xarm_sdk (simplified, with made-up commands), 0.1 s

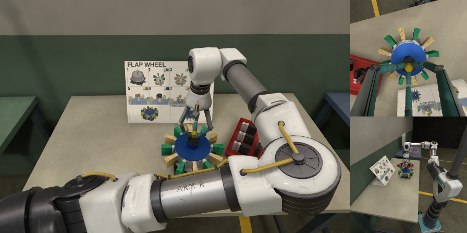R 274 -555 174, 0 1 -100, 88 48 1, 15, tips 0 -14 198, 13 7 198, -11 6 198. Base. Camera -178 -308 752, 67 -26 -69, -35 -94 1
arm.set_servo_cartesian([273.5, -555.0, 174.1, 179.6, -0.4, 118.5])
arm.set_gripper_position(71)
arm.move_thumb(0.0, -13.7, 197.9)
arm.move_index(13.0, 7.0, 198.5)
arm.move_middle(-10.9, 6.2, 197.9)
base.move(0.0, 0.0, 0.0)

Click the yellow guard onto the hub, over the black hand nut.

arm.set_servo_cartesian([272.9, -554.1, 163.9, 179.7, -0.6, 118.5])
arm.set_gripper_position(96)
arm.move_thumb(0.0, 8.0, 190.2)
arm.move_index(-17.0, -12.0, 183.4)
arm.move_middle(18.1, -10.8, 184.0)
base.move(-0.1, 0.1, 0.0)
